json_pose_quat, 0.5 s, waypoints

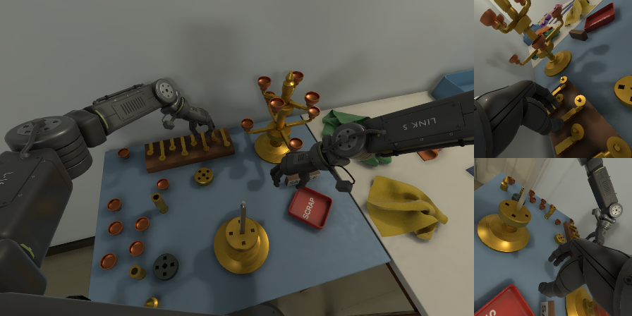R 434 -100 122, -1 0 -100, 14 99 0, 40, tips 13 13 104, 20 66 106, 5 66 105, -9 34 56, -18 33 50. L 632 167 73, 0 0 -100, -36 93 0, 18, tips 12 -24 104, 20 -55 105, 5 -54 105, -9 -33 56, -18 -33 50. Base. Head 5 53. Camera 129 7 627, 60 5 -80, 9 -100 0
{"right": {"position": [0.434, -0.100, 0.122], "rotation": [0.003, -0.073, -0.997, -0.001], "gripper": 0.040, "thumb": [0.013, 0.013, 0.104], "index": [0.020, 0.066, 0.106], "middle": [0.005, 0.066, 0.105], "ring": [-0.009, 0.034, 0.056], "little": [-0.018, 0.033, 0.050]}, "left": {"position": [0.632, 0.167, 0.073], "rotation": [0.000, -0.185, 0.983, -0.001], "gripper": 0.018, "thumb": [0.012, -0.024, 0.104], "index": [0.020, -0.055, 0.105], "middle": [0.005, -0.054, 0.105], "ring": [-0.009, -0.033, 0.056], "little": [-0.018, -0.033, 0.050]}, "base": [0.000, 0.000, 0.000], "head": [0.088, 0.924]}

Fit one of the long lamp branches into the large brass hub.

{"right": {"ring": [-0.009, 0.033, 0.055]}, "left": {"position": [0.633, 0.167, 0.041], "rotation": [0.000, -0.181, 0.983, -0.001], "thumb": [0.013, -0.024, 0.104], "index": [0.020, -0.054, 0.105], "ring": [-0.009, -0.034, 0.056], "little": [-0.018, -0.033, 0.049]}, "head": [0.085, 0.924]}
